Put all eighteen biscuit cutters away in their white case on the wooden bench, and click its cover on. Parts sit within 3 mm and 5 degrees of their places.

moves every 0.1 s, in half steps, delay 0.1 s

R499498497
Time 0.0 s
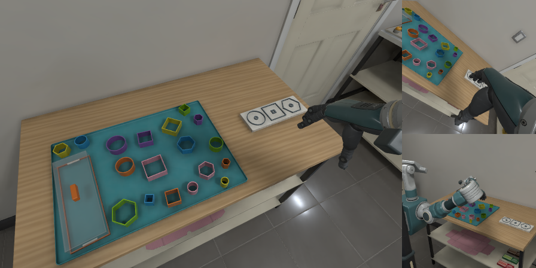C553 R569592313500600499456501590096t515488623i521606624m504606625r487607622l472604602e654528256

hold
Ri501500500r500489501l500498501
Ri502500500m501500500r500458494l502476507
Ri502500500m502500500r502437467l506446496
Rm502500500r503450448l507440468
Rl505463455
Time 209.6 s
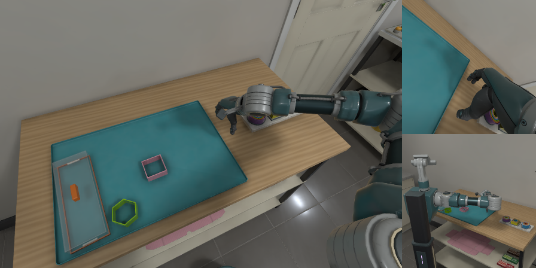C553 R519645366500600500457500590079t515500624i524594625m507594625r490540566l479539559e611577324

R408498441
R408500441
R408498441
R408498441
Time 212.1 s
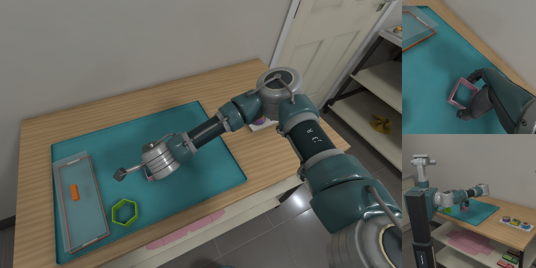C553 R465661332500600500456500590079t515500624i524594625m507594626r490540566l479539559e548582340

hold
hold
hold
Rt500505500i500495500m500495500
hold
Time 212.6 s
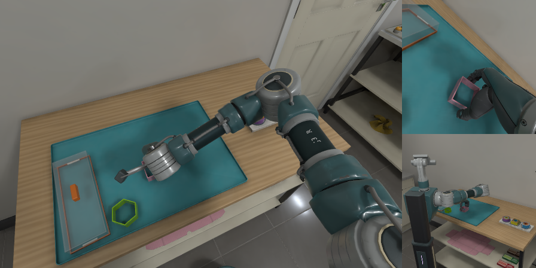C553 R465661332500600500456500590077t515501624i524593625m507593626r490540566l479539559e548582340

Rt500505500i500495500m500495500
Rt500505500i500495500m500495500
Rt500505500i500495500m500495500
Rt499500500i500495500m500495500
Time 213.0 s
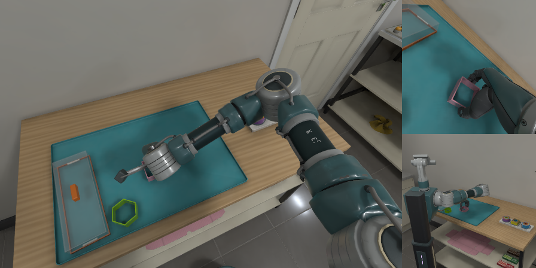C553 R465661332500600500456500590066t515505624i524587625m506587626r490540566l479539559e548582340

Rt500504500i500499500m500499499
Rt500510500i500498500m500498499r500500498l500501498
Rt501515500i499497500m500497499r500500497l501500497
Rt501513500i499495500m500495500r500500497l501500497
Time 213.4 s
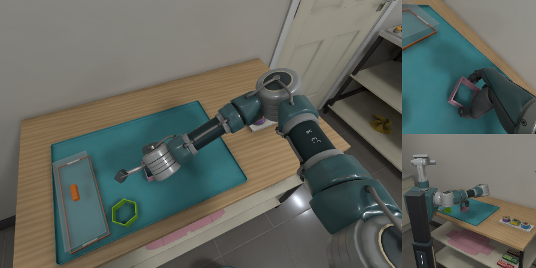C553 R465661333500600500456500590065t515507624i524587625m507587625r490540564l479539558e548582340

R499490497t501512500i499493500m500493500r500500497l501500497
R499476496r500500497e504486501
R508458501r500500497l500500498e516476503
R520442509r500500497l500500498e530466506
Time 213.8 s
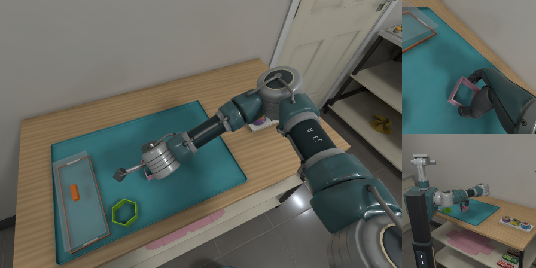C553 R466655333500600500456500590065t515507625i523587625m507586626r490540560l479539554e549580340

R540436520
R563438532r500501497l500501498
R581450542
R589464549
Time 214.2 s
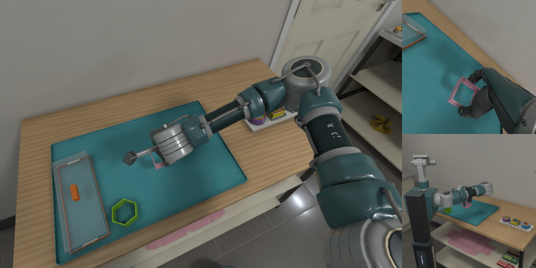C553 R480643341500600500456500590065t515507625i523586625m507586626r490541557l479540552e566574340

R591478550e611494483
R594490551r499501499l500501499e612498475
R594496553e606508469
R594500551e604514462
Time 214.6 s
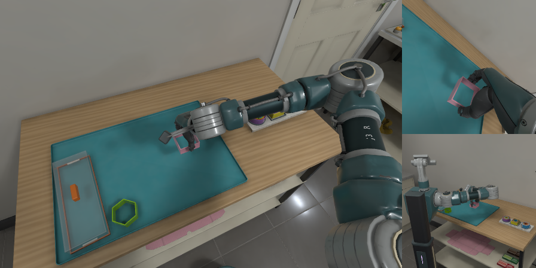C553 R499641353500600500456500590065t515507625i523586625m507586626r490542556l478541551e589574336

R594500551500502500500i500494500r500502499e598512455
R596500552
R596500554
R594500553
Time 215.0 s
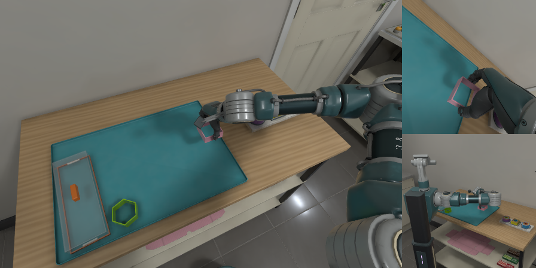C553 R519641365500600500456500590065t515507625i524586625m507586626r490543556l478541551e609577326

R594498553
R594498551
R596498552e551512450
R596498554e543514455
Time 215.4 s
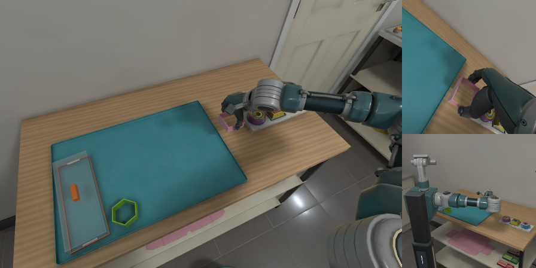C553 R539641377500600500457500590065t515507625i524586625m507586626r490543556l478541551e621579315

R594498553e534514461
R594500551
R594500551
R594498551
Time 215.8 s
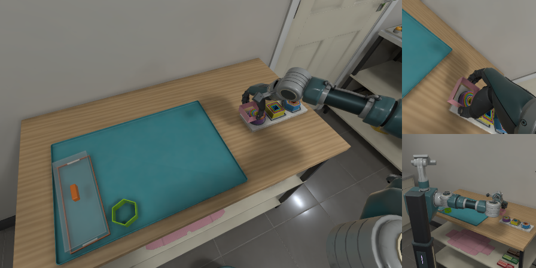C553 R559642388500600500457500590065t515507625i524586625m507586626r490543556l478541551e627581308

R594498553
R594498553e504508493
R584504546
R568514536
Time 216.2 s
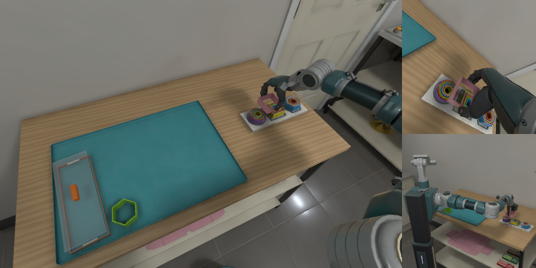C553 R576642398500600500457500590065t515507625i524586625m507586626r490543556l478541551e629582306

R545522524
R523526512
R508524503
R501516498
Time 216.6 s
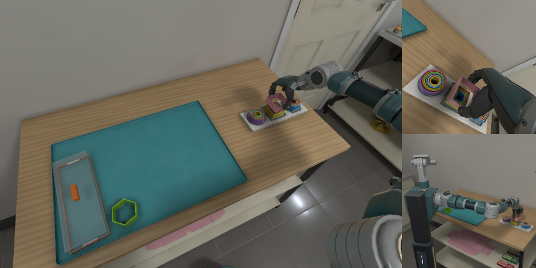C553 R583648402500600500457500590065t515507625i524586625m507586626r490543556l478541551e628581307

R499508497
hold
hold
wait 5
R499500497
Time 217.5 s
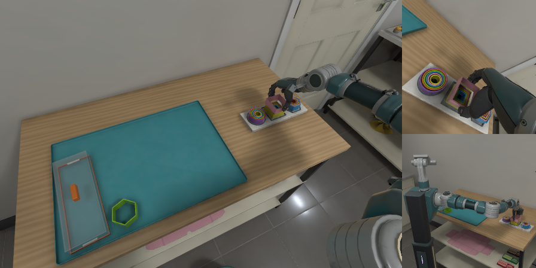C553 R583648402500600500457500590065t515507625i524586625m507586626r490543556l478541551e628581307

R499504497500502500500
R499506497
R499508496
R499508496
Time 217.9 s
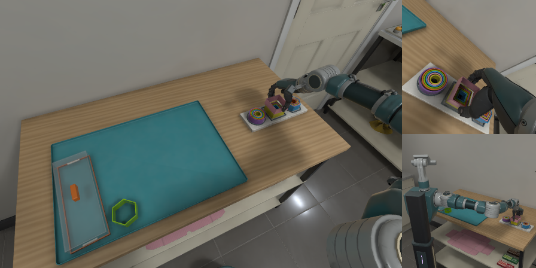C553 R583650402500600500457500590065t515507625i524586625m507586626r490543556l478541551e628581308

R499510496
R499508497
R499508497
R499508497
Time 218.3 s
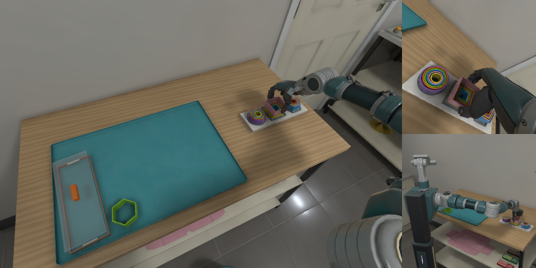C553 R583652402500600500457500590065t515507625i524586625m507586626r490543556l478541551e627581308

R499510497
R499510497
R499508497
R499508496
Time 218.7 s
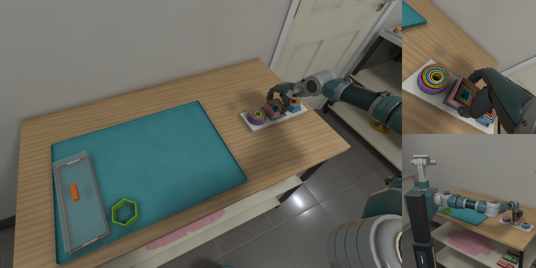C553 R583654402500600500457500590065t515507625i524586625m507586626r490543556l478541551e627581309

R499508496
R499510497
R499510497
R499506497
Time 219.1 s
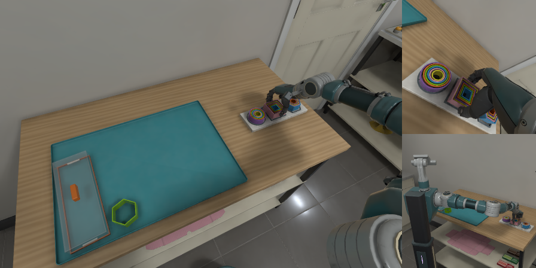C553 R583657402500600500457500591065t515507625i524586625m507586626r490543556l478541551e626581310

hold
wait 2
R499500496t500506500i500497500m500497500
Rt500501500i500499500m500499500
R499502496t500499500i500501500m500501500
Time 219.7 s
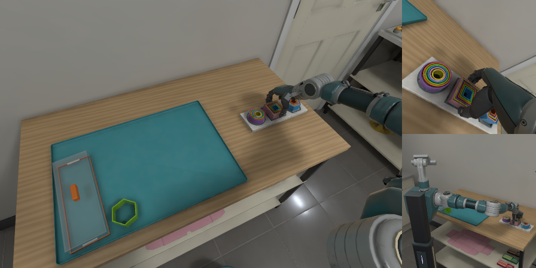C553 R583657402500600500457500590066t515506624i524587625m507587626r490543556l478541551e626581310

Rt500499500i500502500m500502500
Rt500498500i500503500m500503500
R499494497t500497500i500503500m500503500
R499480497t500495500i500505500m500505500r500498504l500500502
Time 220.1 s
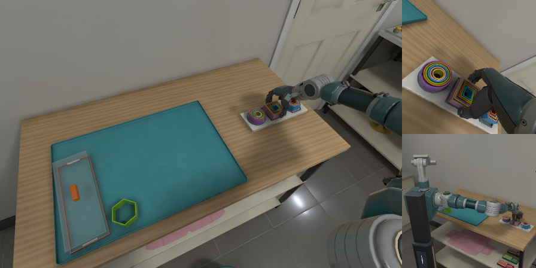C553 R583658402500600500457500591071t515504624i524590625m507590626r490543556l478541551e626581310

R496464494l500499503
R482450485500498500500r500498507l501498506e508508490
R463446472r500500504
R435456456500496500500r500500504l500500503
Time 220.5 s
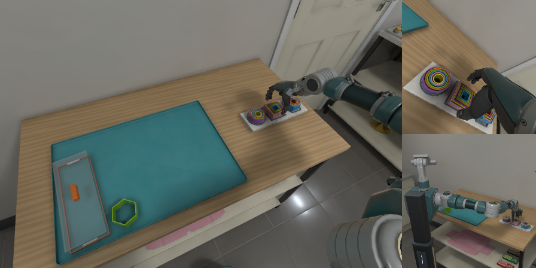C553 R579648400500600500457500590079t515500624i524594625m507594626r490541562l479539557e628582307

R414474443500494500500l500500502
R403488437500494500500r500500502
R402496435500494500500e492500510
R403498433500494500500r500499501l501500501e488502515
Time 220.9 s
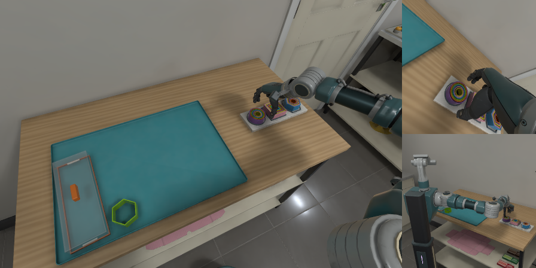C553 R558645386500600501453499588079t515500624i524594625m507594626r490541565l478539559e628580307

R403498431500494500500r500499501e485502518
R403498431500492500500
R403498431500492500500
R406500430498494499500
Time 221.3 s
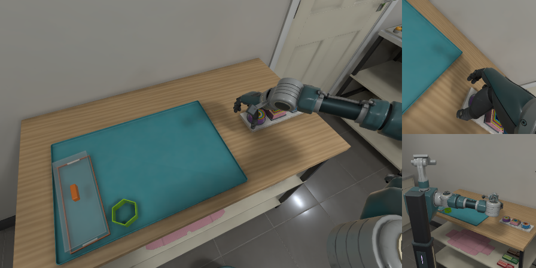C553 R540645373500600501449499586079t515500624i524594625m507594626r490540566l479539559e624580312

R406500430497494501500
R406500428499494502500
R406500428500494500500
R407498426500494500500
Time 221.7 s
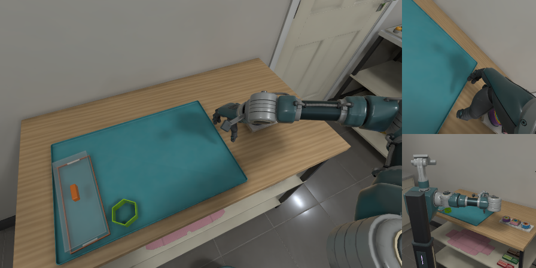C553 R518645357500600500445500583079t515500624i524594625m507594626r490540566l479539559e614578322

R407498426500492500500
R410498425500492500500
R410498425500494500500
R410498423500494500500
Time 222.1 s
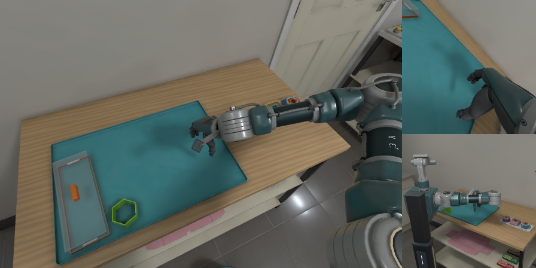C553 R499645341500600500441500581079t515500624i524594625m507594626r490540566l479539559e596576333

R410498423500494500500
R413498421500494500500
R413500421500494500500
R413498421500492500500
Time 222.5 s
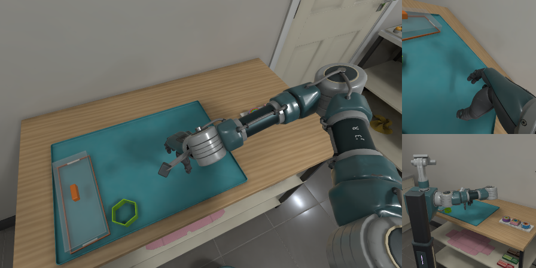C553 R482645327500600500438500578079t515500624i524594625m507594626r490540566l479539559e573577340

R413498420500492500500
R413498420499494502500
R416500418499494502500
R416500418500494500500
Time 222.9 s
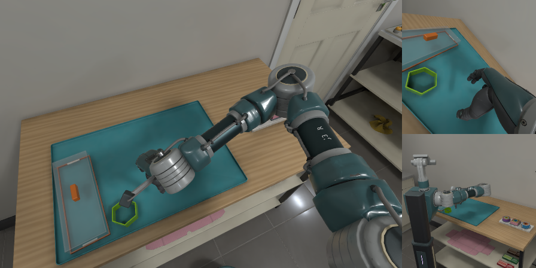C553 R462645308500600500434500575079t515500624i524594625m507594626r490540566l479539559e547580340

R418500419500494500500
R431508430500494500500e393454467
R449516446e416452469
R469520468501498503500
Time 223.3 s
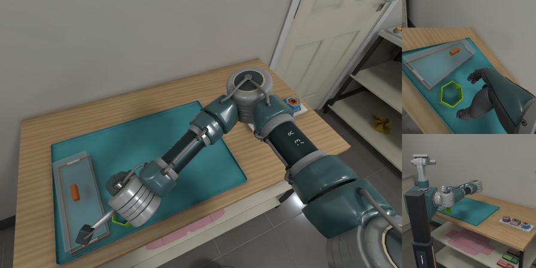C553 R449647296500600500431500573079t515500624i524594625m507594626r490540566l479539559e525575333

R487530483
R498522495
R501514498
R499506497
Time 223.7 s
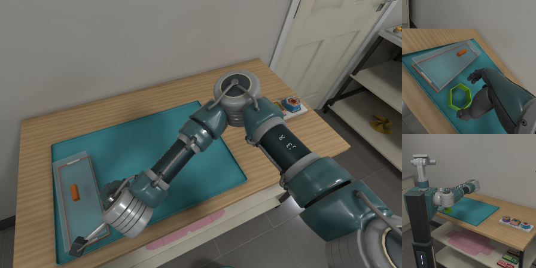C553 R448652294500600500431500572079t515500624i524594625m507594626r490540566l479539559e523579332

hold
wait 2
R501502496500498500500
R501510496501496498500
R501530496
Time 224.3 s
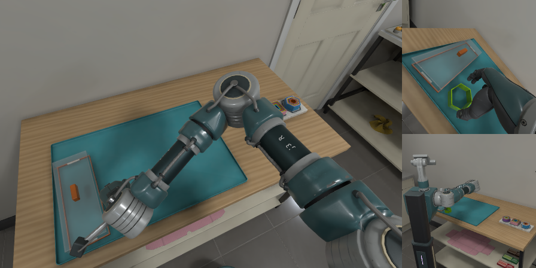C553 R448653294500600500430500571079t515500624i524594625m507594626r490540566l479539559e523580332

R501546498500498500500
R501538498
R501520498
hold
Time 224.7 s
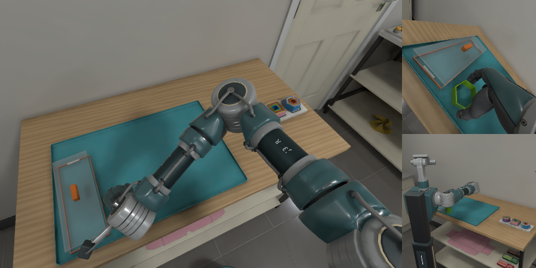C553 R448660294500600500429500571079t515500624i524594625m507594626r490540566l479539559e522584331

hold
hold
Rt500505500i500495500m500495500
hold
Rt500505500i500495500m500495500
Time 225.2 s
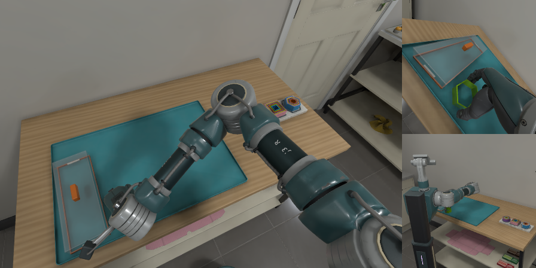C553 R448661294500600500429500571072t515503624i524590625m507590626r490540566l479539559e522585331

Rt500505500i500495500m500495500
Ri500495500m500495500
Rt499500500i500499500m500495500
Rt500504500i500499500m500499499
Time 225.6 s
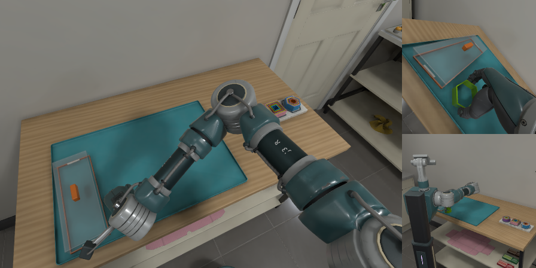C553 R448661294500600500429500571067t515504624i524586625m507586626r490540566l479539559e522585331

Rt500510500i499497500m500498499r500500498l500500498
Rt501514500i499495500m500496499r500500497
Ri499494500r500500497l500500497
R501492498i500493500m499493499r500500497e496488499
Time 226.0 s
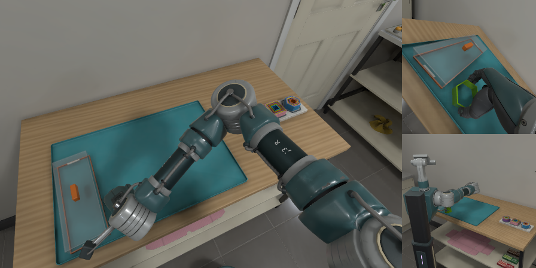C553 R448661294500600500429500571065t515507624i524586625m507587625r490540563l479539557e522585331

R501476498r500500497l501501498
R506458502r500500497l501501498
R516442514
R531436532500502500500t500512500r500501497l500500498
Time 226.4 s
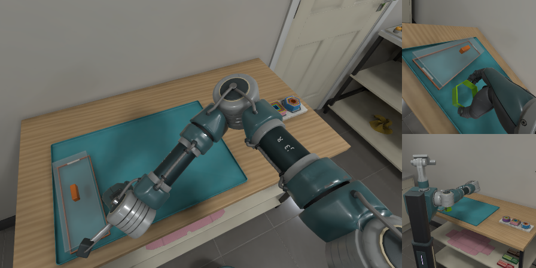C553 R449653295500600500429500571065t515506625i524586625m506586625r490540560l479540554e525579333

R550440551500504500500
R566452565500506500500r500501498l500500498e595464531
R573464571500506500500e604472525
R577478573501506498500e613484522
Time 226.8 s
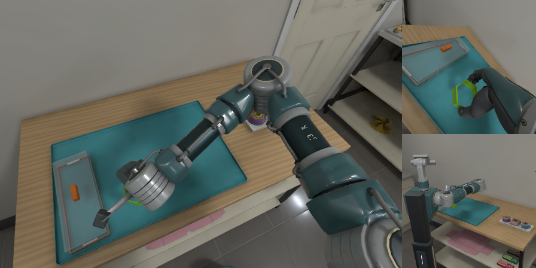C553 R464642311500600500432500574065t515506625i524586625m506586625r490541557l479540552e544572339

R578490573501504498500m500494500r499501499l500501499e614496512
R580496574501506498500e617502504
R581500572500506500500e618502496
R581498572500506500500r500501499
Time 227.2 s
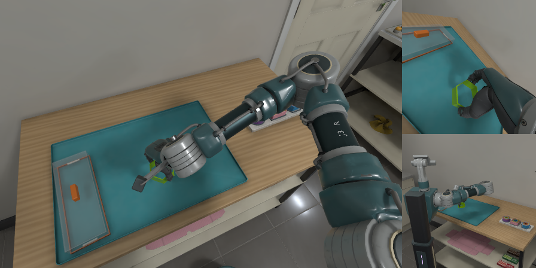C553 R478641325500600500435500576065t515506625i524586625m506586626r490542557l478541551e568572340

R584500571500506500500
R584500569501506498500
R584498569
R584498569502506501500
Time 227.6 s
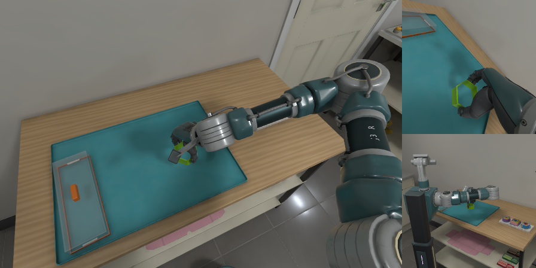C553 R498641342501600500438500578065t515506625i524586625m506586626r490543556l478541551e592574335

R585500567502506501500
R587500566500506500500
R587500566500506500500
R588498564500506500500e569516447
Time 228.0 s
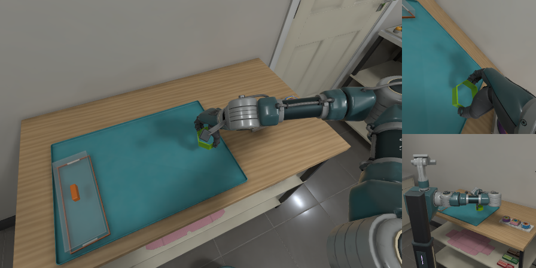C553 R514641355500600500441500581065t515506625i524586625m506586626r490543556l478541551e610577325

R588498564500506500500e560518449
R589498562500506500500e553518450
R589498560500506500500
R589500560502506501500
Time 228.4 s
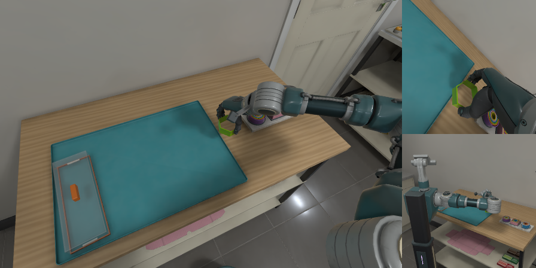C553 R535641371500600500445500584065t515506625i524586625m506586626r490543556l478541551e622580315

R592500559503506499500
R592498559501506498500
R592498557500506500500e519510475
R592498557500506500500e516512478
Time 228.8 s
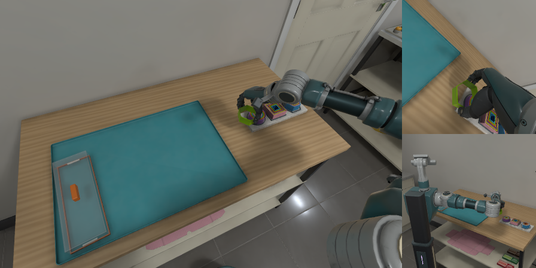C553 R555641384500600500449500586065t515506625i524586625m506586626r490543556l478541551e628581308

R595498556502506501500
R594498553
R594500551501506498500
R594498553501506498500e497508503
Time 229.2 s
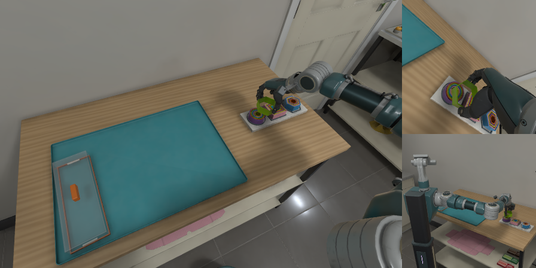C553 R573641395500600500451500587065t515506625i524586625m506586626r490543556l478541551e630582305

R596498552500506500500
R597500550500506500500
R596500548501506498500
R584504544503504499500
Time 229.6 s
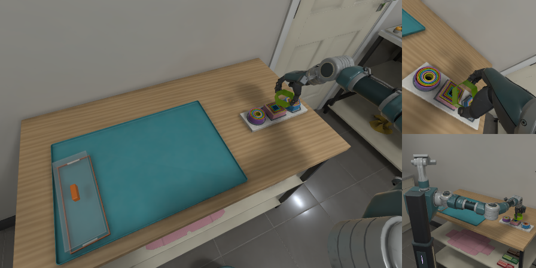C553 R593641406500600500455501589065t515506625i524586625m506586626r490543556l478541551e628583307

R569512534502504501500
R547520523
R524524510
R510524501
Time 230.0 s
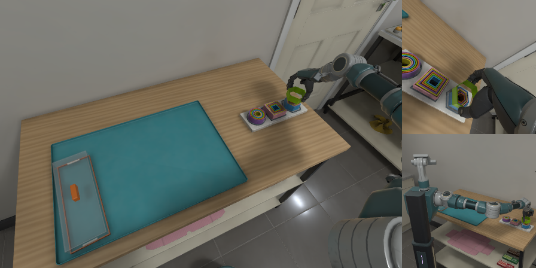C553 R604646412500600500457500590065t515506625i524586625m506586626r490543556l478541551e625583310

R501516496
R499508496
hold
hold
